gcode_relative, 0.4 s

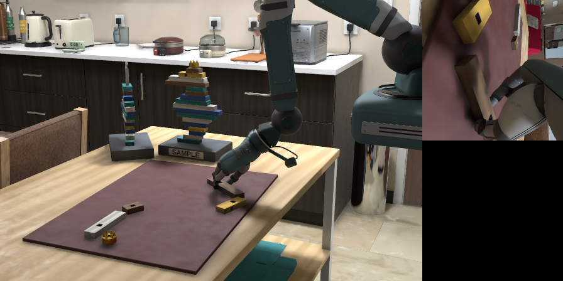R 467 145 23, 51 -29 -81, 51 86 1, 13, tips 15 27 124, 15 66 125, 6 44 66. Base. Camera -113 1377 526, 43 -86 -27, -90 -44 -1

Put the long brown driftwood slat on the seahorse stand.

G91 G1 X0.1 Y-0.1 Z0.2 A-3.0 B-4.2 C3.9 S0.0
M100 (thumb) -0.3 -4.0 0.3
M100 (index) 0.1 2.6 0.5
M100 (middle) 0.0 -0.4 -1.2
